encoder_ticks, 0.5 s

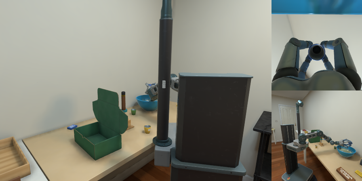R joints 18 -64 71 64 45 -43 -14, 819 315 218, 96 25 12, -26 67 70, 41, tips 0 -30 156, 30 0 157, 0 30 157, -30 0 157. Torso joints 577. Base. Camera -769 150 504, 96 19 -20, 19 -98 0
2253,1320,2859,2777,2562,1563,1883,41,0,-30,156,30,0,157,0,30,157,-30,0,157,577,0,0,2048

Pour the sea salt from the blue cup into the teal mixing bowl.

2250,1348,2722,2845,2418,1758,1775,26,0,-24,154,22,-1,154,-2,20,153,-18,-1,152,577,0,0,2048
